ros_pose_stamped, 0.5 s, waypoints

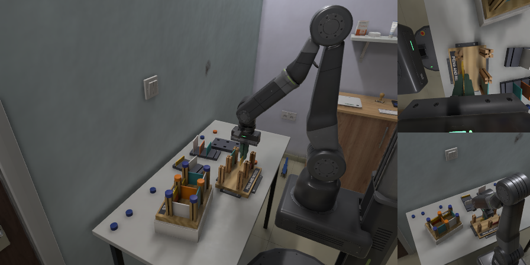R 356 -31 164, 0 0 -100, 100 -1 0, 3. Base. Camera 121 838 747, 41 -78 -47, -89 -46 1
pose: {position: {x: 0.3560, y: -0.0311, z: 0.1639}, orientation: {x: 0.710, y: 0.705, z: 0.000, w: 0.002}}
gripper: {position: 0.0027}
base: {forward: 0.0000, left: 0.0000, turn_left: 0.000}

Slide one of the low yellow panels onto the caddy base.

pose: {position: {x: 0.3463, y: -0.0303, z: 0.1475}, orientation: {x: 0.709, y: 0.705, z: -0.002, w: 0.001}}
gripper: {position: 0.0037}
